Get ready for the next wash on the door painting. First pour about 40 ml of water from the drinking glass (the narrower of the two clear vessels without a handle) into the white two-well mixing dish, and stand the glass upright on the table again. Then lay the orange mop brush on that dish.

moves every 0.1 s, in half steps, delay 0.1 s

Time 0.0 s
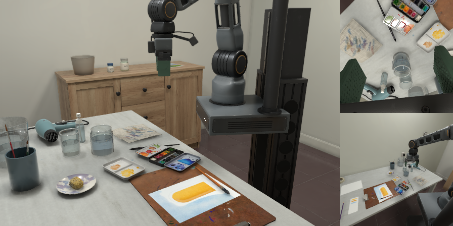C518 R493546499501600500508500400094e551469555

hold
R498500499500498500500
R496502500500496500500
R491506500501492498500
R484508501501486498500
R478512500501478498500
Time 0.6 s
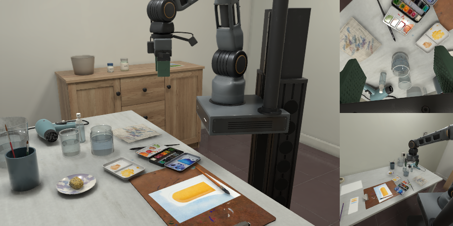C518 R492546498501600501513501401094e549470554

R473514500502474496500
R469516500502468496500
R464518500500464496500
R462520500502464496500
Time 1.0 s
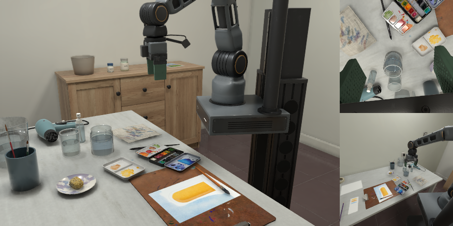C518 R486549498503600502533501405094e543471550

R460520500502464496500
R461520498502462496500
R462520500504462497500
R462520500504464497500
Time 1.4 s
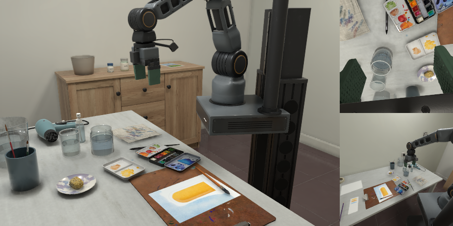C518 R478554498506600504557500418094e536475545

R462520500504464497500
R462520500504462497500
R460520500504462497500
R460518500504464497500
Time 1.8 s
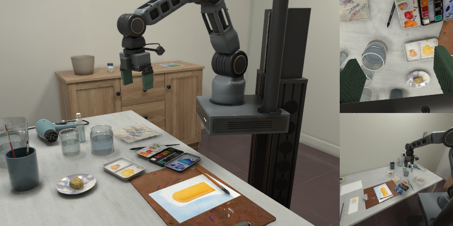C518 R470558498506599509577501436094e529479541

R462518500504464497500
R462520500505462498500
R460520500505462498500
R460520500504464500500
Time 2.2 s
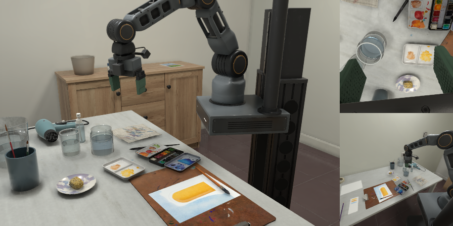C518 R461562498506599513591500459094e523484537

R460520500504464500500
R462520500504462500500
R460520500504462500500
R459518501504464500500
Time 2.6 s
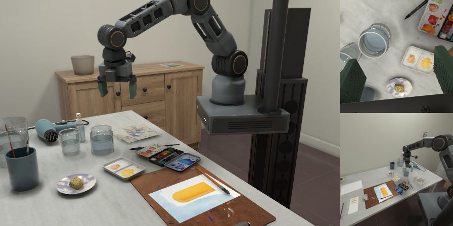C518 R453566498502598517599500485094e517489535

R459518501504464500500
R460520500504464500500
R460520500504462500500
R460520500504462500500
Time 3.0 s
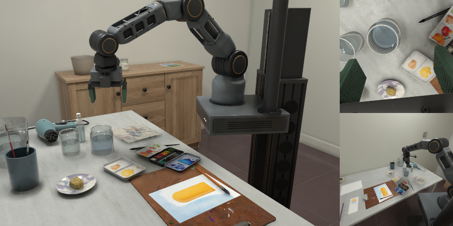C518 R445570498498598521599500511094e512495532

R458520499505462503500
R458520499505464503500
R460520500505464503500
R460518500504464502500
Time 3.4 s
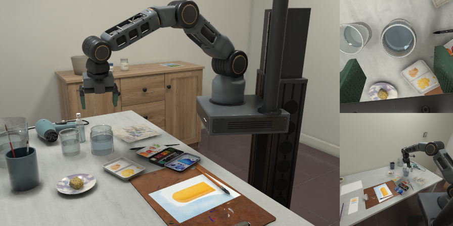C518 R436574498491597523593500537094e508500530

R458518499503462504500
R458520499504462505500
R460520500504462505500
R459518497503464504500
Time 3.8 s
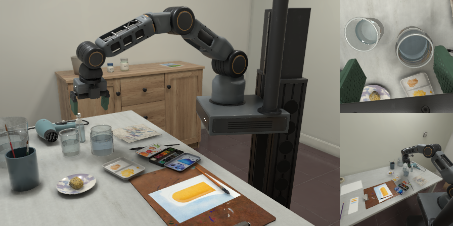C518 R427579497483596522579500561094e504506529

R459520497503464504500
R459520497504462505500
R458520499504462505500
R460518500503464504500
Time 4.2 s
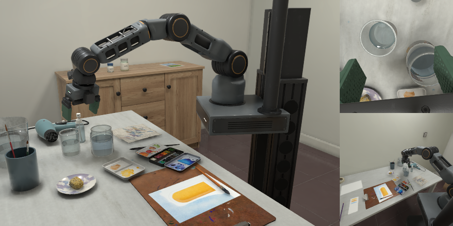C518 R419583497475595519560500580094e501511529

R464516500503468504500
R470514498501472503500
R477512497501478503500
R481508497501484503500
